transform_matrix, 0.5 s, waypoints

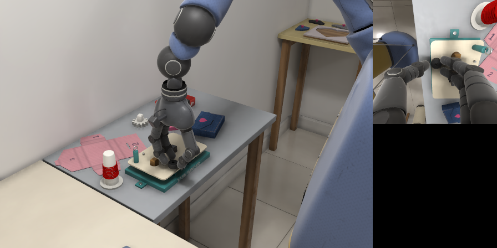R 495 135 69, 0 0 -100, 100 -10 0, 24, tips 0 -24 176, 15 22 177, -15 23 178. Camera -22 822 653, 50 -71 -49, -82 -58 1
matrix: 0.097 0.995 0.003 0.495 0.995 -0.097 -0.002 0.135 -0.001 0.003 -1.000 0.069; gripper: 0.024; thumb: 0.000 -0.024 0.176; index: 0.015 0.022 0.177; middle: -0.015 0.023 0.178

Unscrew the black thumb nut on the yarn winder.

matrix: 0.882 0.471 0.001 0.497 0.471 -0.882 -0.009 0.138 -0.003 0.009 -1.000 0.070; gripper: 0.028; thumb: 0.000 -0.026 0.177; index: 0.015 0.025 0.178; middle: -0.015 0.024 0.178
